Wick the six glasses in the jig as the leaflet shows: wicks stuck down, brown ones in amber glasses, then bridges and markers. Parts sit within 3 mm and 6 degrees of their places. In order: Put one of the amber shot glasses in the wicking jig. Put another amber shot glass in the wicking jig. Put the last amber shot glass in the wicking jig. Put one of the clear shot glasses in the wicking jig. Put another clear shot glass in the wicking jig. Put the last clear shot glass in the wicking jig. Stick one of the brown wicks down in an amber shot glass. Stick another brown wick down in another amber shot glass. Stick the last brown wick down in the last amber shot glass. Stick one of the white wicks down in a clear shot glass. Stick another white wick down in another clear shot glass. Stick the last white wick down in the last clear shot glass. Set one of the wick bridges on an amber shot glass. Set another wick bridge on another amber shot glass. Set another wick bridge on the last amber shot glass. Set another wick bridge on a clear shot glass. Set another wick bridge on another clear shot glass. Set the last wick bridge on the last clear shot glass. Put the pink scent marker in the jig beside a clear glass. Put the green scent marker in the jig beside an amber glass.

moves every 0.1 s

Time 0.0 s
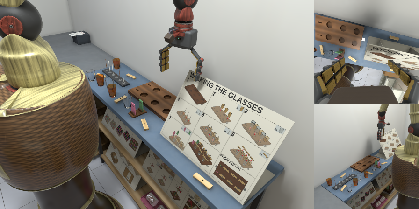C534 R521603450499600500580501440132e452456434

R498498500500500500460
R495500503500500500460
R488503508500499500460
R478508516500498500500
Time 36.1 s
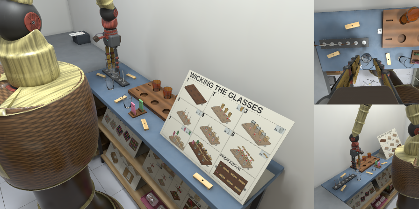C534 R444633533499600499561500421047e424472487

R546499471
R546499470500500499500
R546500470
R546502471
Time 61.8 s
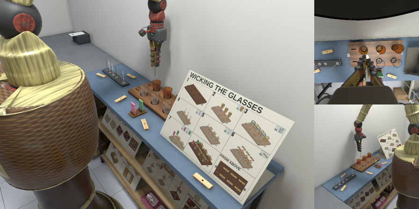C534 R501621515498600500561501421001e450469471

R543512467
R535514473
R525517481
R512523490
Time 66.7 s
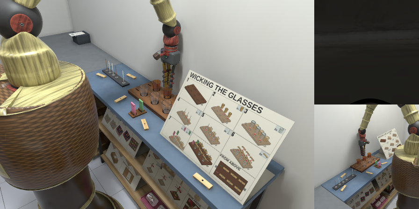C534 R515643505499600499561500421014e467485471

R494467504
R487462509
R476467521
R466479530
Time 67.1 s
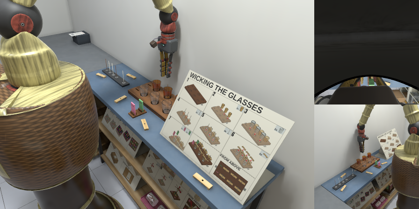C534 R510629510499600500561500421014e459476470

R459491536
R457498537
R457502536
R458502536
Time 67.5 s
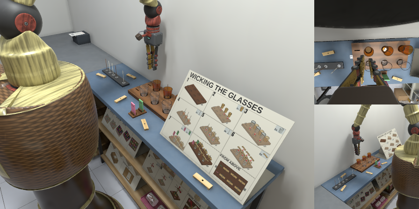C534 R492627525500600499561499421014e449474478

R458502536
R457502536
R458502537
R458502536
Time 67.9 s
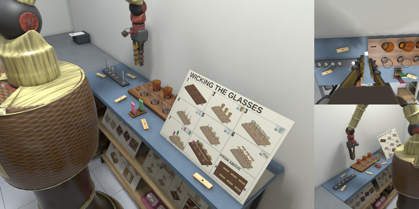C534 R475629541500600499561499421014e440476487

R458502536
R459502536
R459502536
R459502536
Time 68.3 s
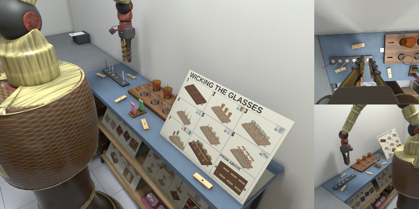C534 R457630557500600498561499421014e430479496

R459502536
R459502536
R459502536
R459502535
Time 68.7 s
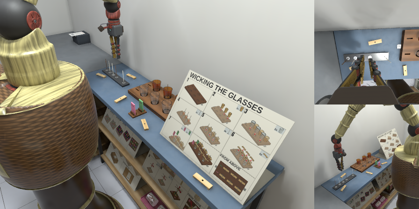C534 R441632571500600498561499421014e420484505

R460503534
R462505532
R470508525
R480510516
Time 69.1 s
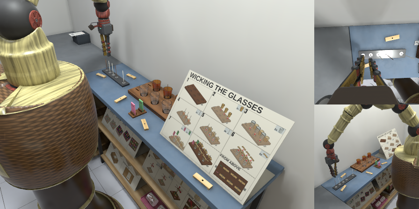C534 R425634585500600498561499421014e412491512

R490509507
R497505503
hold
hold
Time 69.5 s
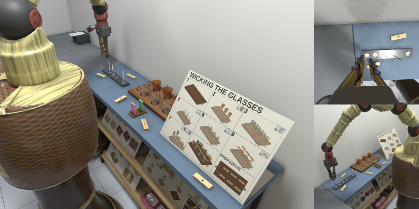C534 R421638589500600499561499421014e411494515

hold
hold
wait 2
R501498498
R502498497
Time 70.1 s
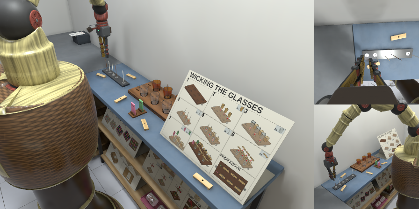C534 R421638589500600499561499421014e411494514

hold
hold
hold
R500504498
R500509498
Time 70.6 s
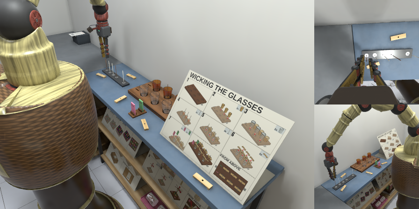C534 R421639588500600499561500421014e411494515

R500513498
R500511499
R500508498
R500503499
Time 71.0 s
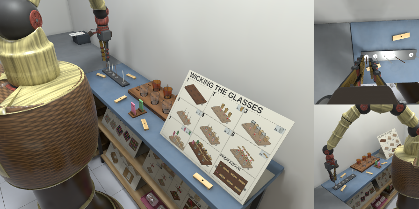C534 R421644588500600499561499421014e411498516

hold
hold
R500498498500500500486
hold
hold
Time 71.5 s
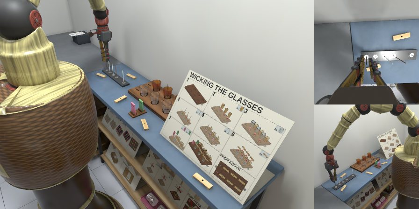C534 R421645588500600499561499421014e411498516

hold
R500498499
hold
hold
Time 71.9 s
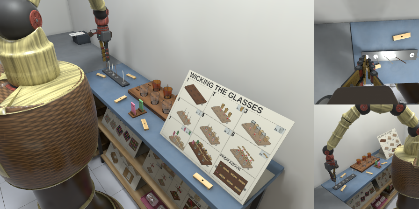C534 R421645588500600499561499421001e411498516

hold
R500497498
R500489498
R501478498
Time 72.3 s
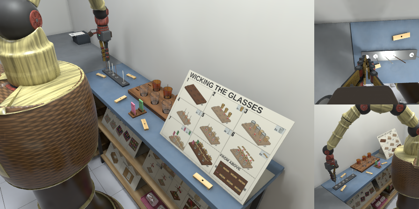C534 R421645588500600499561499421001e411497516

R502463498
R504453496
R508446492
R513447488
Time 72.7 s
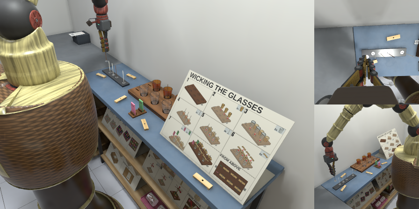C534 R423626587500600500561500421001e411485509

R522456482
R530470475
R537487469
R542499465
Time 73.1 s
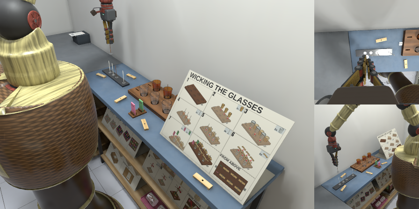C534 R434613578499600500561500421001e416475500

R544504463
R544505463
R543505463
R543505463
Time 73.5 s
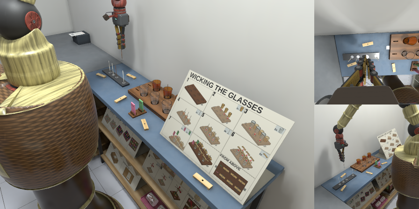C534 R451616565499600499561500421001e426472493

R543504463
R543505463
R543505464
R543505463
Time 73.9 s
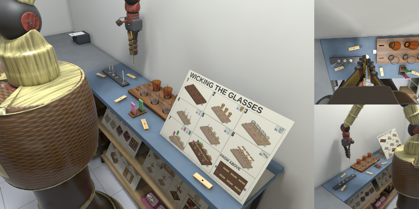C534 R471619548499600499561500421001e436471486

R543505463
R544505463500500499500
R543506464
R541508465
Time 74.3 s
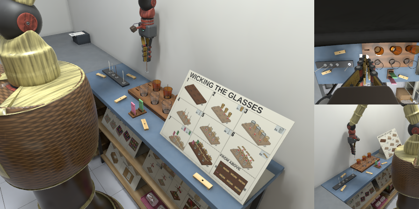C534 R487621535499600500561501421001e446472480

R534512472
R525518479
R512525489
R503529496
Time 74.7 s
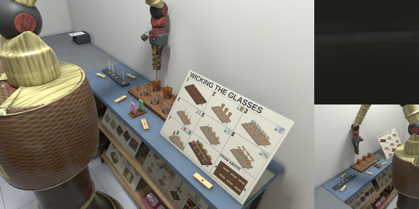C534 R501630524499600500561501421001e455478478

R499530500
R498527500
R499518500
R499508499
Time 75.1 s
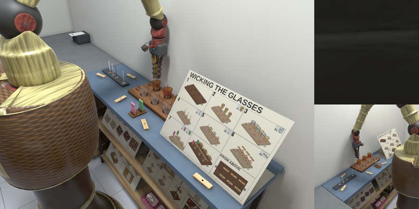C534 R501641524499600499561500421001e458485482

R499501499
hold
R499499499
hold
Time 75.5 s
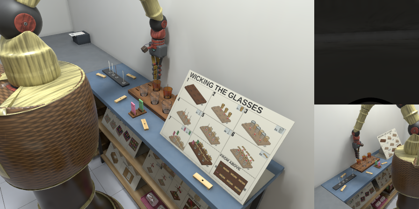C534 R500642524499600500561500421001e458486482

R500499499
hold
R500499499
R499501499
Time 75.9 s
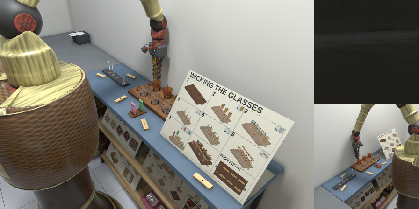C534 R501642524499600499561500421001e458486482

R499502499
R499501499
R500500499
R500500499
hold
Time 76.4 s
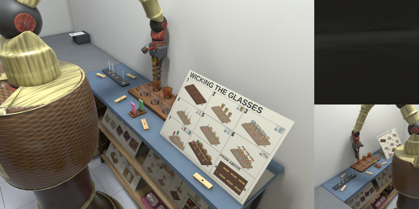C534 R501643524499600499561500421001e459487482

hold
hold
R499498499
R499497498
R499495498
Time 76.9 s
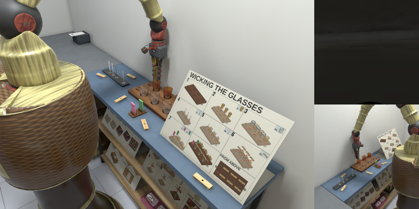C534 R500643524499600499561500421001e458487482

R499494498
hold
hold
hold
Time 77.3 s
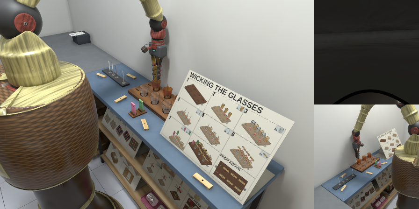C534 R500642524499600499561500421001e458486482

hold
hold
R499498500
hold
hold
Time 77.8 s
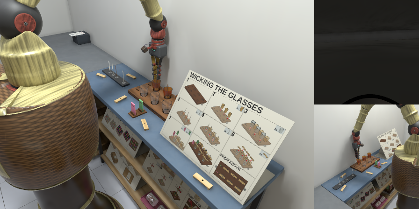C534 R500642524499600499561500421001e458486482

hold
R499500499
R499502499
hold
R500500499500500500510
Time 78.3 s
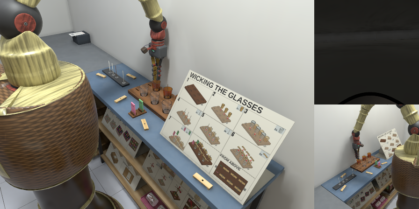C534 R500643524499600499561500421001e458487482

R500498499500500500508
hold
hold
hold
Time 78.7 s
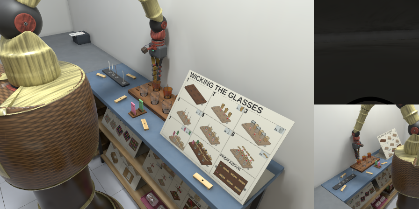C534 R500643524499600499561500421008e458487482

hold
hold
hold
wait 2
R499489499
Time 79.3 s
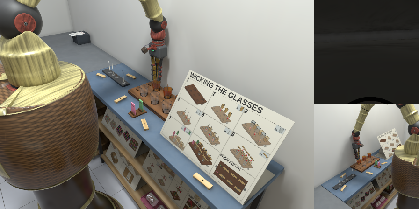C534 R500643524499600499561500421014e458487482

R498479500
R491471505
R481470511
R467477520
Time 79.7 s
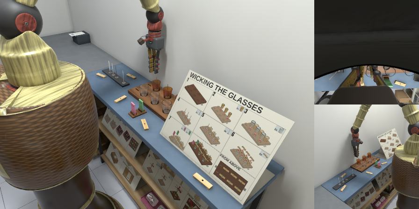C534 R495632527500600500561500421014e453479480

R457487528
R451496532
R451500532
R452501531
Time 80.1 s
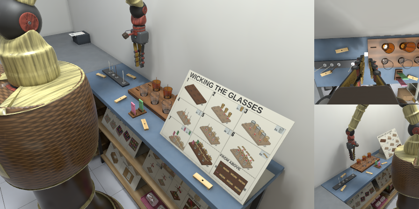C534 R477631539500600499561499421014e442477487

R452501530501500501500
R452502531
R452502531
R453504530
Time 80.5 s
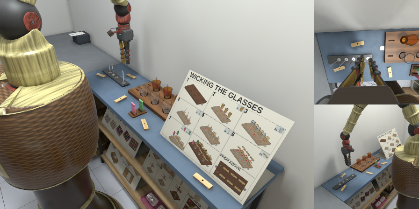C534 R457632552500600499561499421014e431478495

R456506528
R464508522
R474510515
R487509507
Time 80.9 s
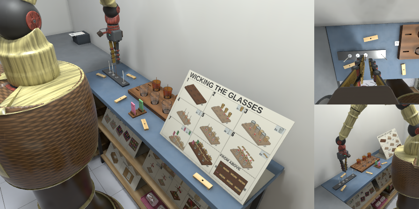C534 R440637563500600499561499421014e422482502

R496507502
hold
hold
hold
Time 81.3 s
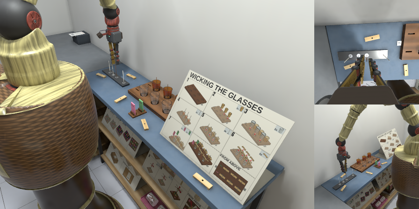C534 R440638563499600499561500421014e422484503

hold
R500504499
R500510499
R500513498
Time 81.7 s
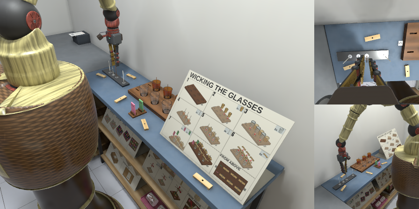C534 R440641563499600499561500421014e422486504

R500512498
R501508499
R500504499
hold
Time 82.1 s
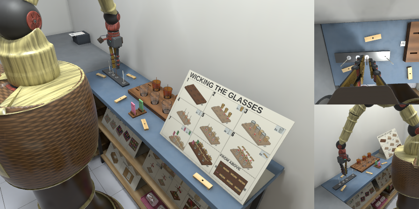C534 R440645563499600499561500421014e423489505

hold
R501498498500500500486
hold
hold
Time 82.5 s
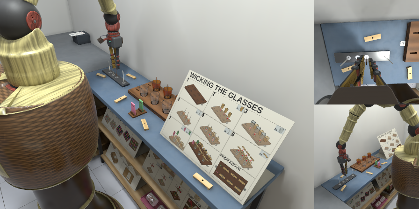C534 R440645563499600499561500421014e423489505

R500498499
hold
hold
hold
